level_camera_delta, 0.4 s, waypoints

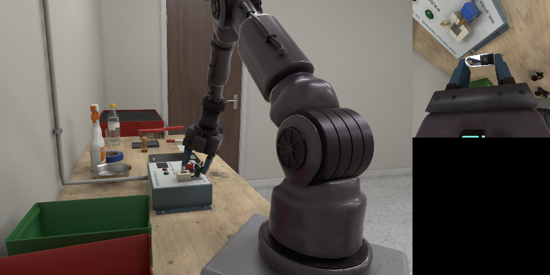R -26 250 798, -26 95 14, 92 29 -26, 50. Camera 393, 0 21 98, 100 -1 0

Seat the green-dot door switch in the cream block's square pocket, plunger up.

R468494531536469480491
